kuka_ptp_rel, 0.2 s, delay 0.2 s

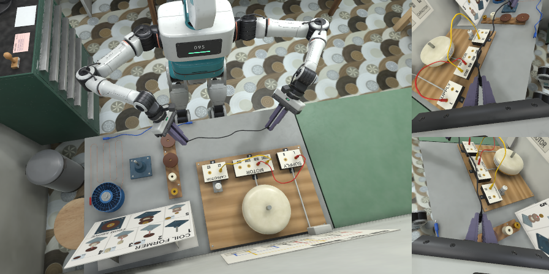R joints 93 52 -79 108 -87 65 -10, 529 -117 135, 37 47 -80, 89 -43 15, 10. L joints 116 75 -106 109 -70 59 -30, 511 272 137, 43 -47 -77, -84 -53 -15, 10. Torso joints 287. Base. Camera 915 -83 1135, -36 6 -93, 13 99 1

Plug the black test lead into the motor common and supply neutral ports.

R: PTP_REL {A1 -2.87, A2 -4.99, A3 -1.44, A4 -0.49, A5 -10.14, A6 -7.65, A7 10.79}
R: GRIP(0.0)
L: PTP_REL {A1 -0.14, A2 1.80, A3 -4.56, A4 -2.97, A5 8.03, A6 -7.37, A7 -7.96}
L: GRIP(0.0)
